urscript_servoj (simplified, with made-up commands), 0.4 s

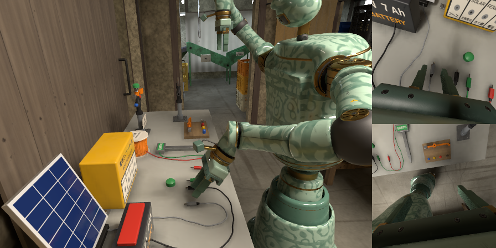R joints 165 59 -108 118 -96 140 -172, 308 -272 433, 0 0 -100, 0 -100 0, 110. L joints 90 60 -106 123 56 -72 99, 509 254 63, 57 -2 -82, -4 -100 0, 34. Torso joints 286. Base. Camera 571 813 499, -7 -93 -37, -100 9 -4
right: servoj([2.8771, 1.0380, -1.8882, 2.0583, -1.6840, 2.4429, -3.0091])
right: rq_move(0)
left: servoj([1.5757, 1.0472, -1.8539, 2.1513, 0.9792, -1.2557, 1.7238])
left: rq_move(176)
set_torso([0.286])
set_base([0.000, 0.000, 0.0000])

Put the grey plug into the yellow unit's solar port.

right: servoj([2.8765, 1.0371, -1.8885, 2.0580, -1.6842, 2.4426, -3.0090])
left: servoj([1.5490, 1.0371, -1.8549, 2.1300, 0.9377, -1.2356, 1.7318])
set_base([0.000, 0.000, 0.0001])
